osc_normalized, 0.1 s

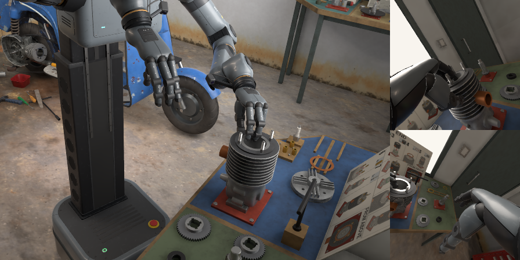R 476 -134 344, 13 -1 -99, 98 -13 13, 96, tips 17 -13 122, 29 106 123, 6 107 125, -18 107 121. L 567 89 188, 45 -35 -82, -79 28 -55, 32, tips 17 -22 123, 26 -71 124, 6 -71 125, -14 -43 56. Base. Camera 1097 -606 755, -60 58 -55, 65 76 9

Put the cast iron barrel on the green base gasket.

[-0.002, 0.001, -0.001, 0.000, 0.000, 0.000, -1.00, 0.000, 0.000, 0.000, 0.000, 0.000, 0.000, 0.000, 0.000, 0.000, 0.000, 0.000, 0.000, -0.068, 0.012, 0.112, 0.005, -0.004, -0.006, 1.00, 0.002, -0.022, -0.009, -0.001, 0.031, -0.013, 0.000, 0.024, -0.004, 0.000, 0.000, 0.000, -0.002, 0.000, 0.001]
